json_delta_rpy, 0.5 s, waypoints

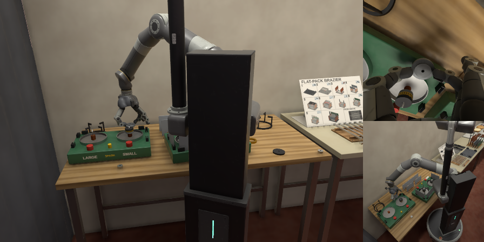R 301 608 97, 1 -1 -100, 84 -55 1, 44, tips 0 -36 159, 30 99 175, 0 31 161, -30 96 176. Base. Camera -921 -193 656, 87 35 -36, 36 -93 -3

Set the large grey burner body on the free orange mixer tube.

{"arm": {"position": {"x": -62.7, "y": 39.5, "z": 68.0}, "rotation": {"roll": 0.3, "pitch": 0.0, "yaw": 5.3}, "grip": 0.19, "thumb": {"thumb_x": 0.0, "thumb_y": 10.6, "thumb_z": -4.6}, "index": {"index_x": 0.0, "index_y": -0.2, "index_z": 0.1}, "middle": {"middle_x": 0.0, "middle_y": -15.8, "middle_z": -7.0}, "ring": {"ring_x": 0.0, "ring_y": -1.0, "ring_z": 0.3}}}
